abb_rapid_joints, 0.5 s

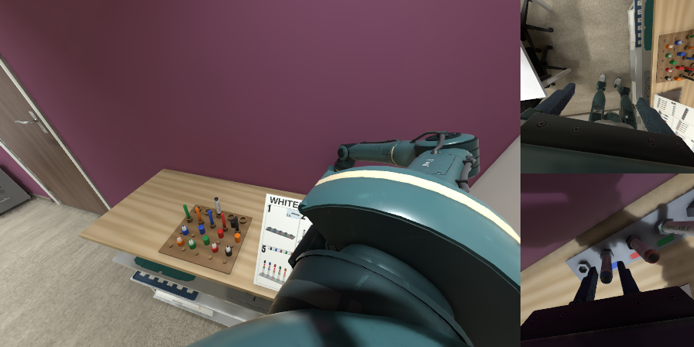R joints 90 107 -119 70 101 -62 45, 175 -716 102, 1 0 -100, -99 -11 -1, 36. L joints 125 38 -97 105 -60 98 -113, 393 140 443, 0 0 -100, 0 -100 0, 110. Torso joints 480. Base. Head -52 36. Camera 83 -69 624, 50 -64 -59, -79 -62 0
T_ROB_R: MoveAbsJ [90.1,106.7,-119.4,70.2,101.1,-62.2,44.6], vmax, fine, tool0;
T_ROB_R: g_MoveTo 36.0;
T_ROB_L: MoveAbsJ [125.1,38.3,-96.7,104.7,-59.6,97.7,-113.0], vmax, fine, tool0;
T_ROB_L: g_MoveTo 110.0;
Set_torso [480.3];
Set_base [0.0,0.0,0.0];
Set_head [-52.0,36.0];

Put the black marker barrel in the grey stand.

T_ROB_R: MoveAbsJ [88.8,111.6,-97.4,82.3,91.8,-81.3,54.5], vmax, fine, tool0;
T_ROB_L: MoveAbsJ [125.1,38.2,-96.7,104.6,-59.6,97.7,-113.0], vmax, fine, tool0;
Set_base [0.0,0.1,0.0];
